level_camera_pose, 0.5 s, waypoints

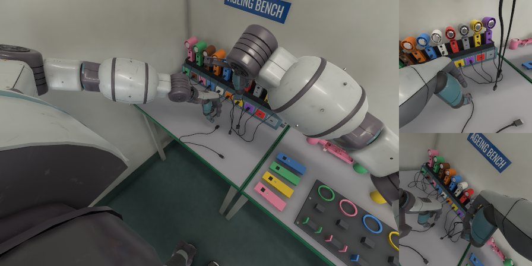R 146 432 468, 5 100 -1, 37 -1 93, 0, tips 24 45 133, 28 61 134, 9 56 79. L 73 633 532, 28 94 -21, -63 2 -77, 12, tips 21 -35 153, 23 -81 155, 9 -55 93. Base. Camera 743, 0 82 57, 100 0 0
R536608367505600499537499593000t500500500i500500500m500500500 L518658383528594479437502423012t500500500i500500500m500500500 B500500500

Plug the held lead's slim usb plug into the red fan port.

Rt502510496i502492494 L521658378531594485449503414012t500500501i499500500
